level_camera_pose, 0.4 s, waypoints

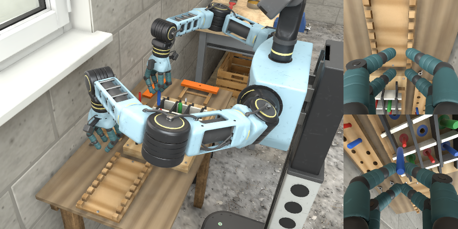R -27 672 1075, -10 99 -8, 74 2 -68, 6, tips 19 -12 130, 19 11 131, -19 6 130, -19 -5 130. L -169 697 794, 0 100 0, -93 0 37, 13, tips 19 15 131, 19 -15 131, -19 -15 131, -19 14 131. Base. Camera 836, 3 59 81, 100 -4 0
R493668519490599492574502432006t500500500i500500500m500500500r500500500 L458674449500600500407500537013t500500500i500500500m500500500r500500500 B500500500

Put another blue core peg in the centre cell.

R508681513492599492574500432000t500516493i500476487m500479488r500522487 Lm500499500
